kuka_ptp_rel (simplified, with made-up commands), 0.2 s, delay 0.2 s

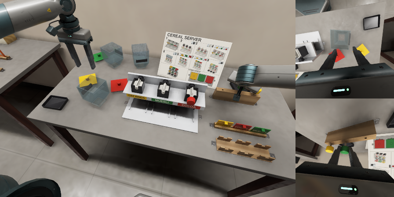R joints 97 36 -123 94 -136 67 -71, 790 -331 112, 61 -35 -71, 49 87 0, 34. L joints 99 60 -93 91 -86 94 32, 621 451 233, 0 0 -100, -1 100 0, 66. Torso joints 658. Base. Camera 134 20 641, 64 16 -75, 24 -97 0

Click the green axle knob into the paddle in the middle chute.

R: PTP_REL {A1 3.37, A2 0.49, A3 0.30, A4 2.31, A5 2.77, A6 1.44, A7 1.39}
R: GRIP(24.6)
L: PTP_REL {A1 0.06, A2 -0.04, A3 0.02, A4 -0.10, A5 0.04, A6 0.09, A7 -0.05}
SET_torso({t1 -1.0})
